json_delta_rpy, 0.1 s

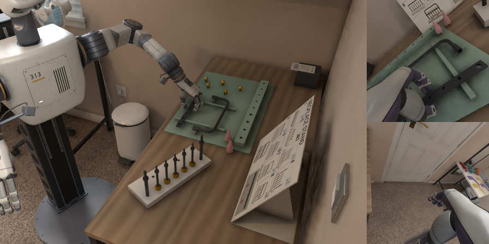R 443 -299 241, 0 0 -100, 91 -41 0, 96, tips 15 -12 123, 21 106 124, 4 106 125, -13 107 122, -28 104 102. L 343 488 31, 0 0 -100, -94 -35 0, 30, tips 15 -24 124, 24 -69 126, 6 -69 126, -10 -40 66, -21 -39 60. Base. Camera 1135 -402 897, -54 57 -62, 73 68 -1

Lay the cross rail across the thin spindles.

{"left": {"grip": 0.20, "index": {"index_x": 0.0, "index_y": 1.0, "index_z": 0.0}}}
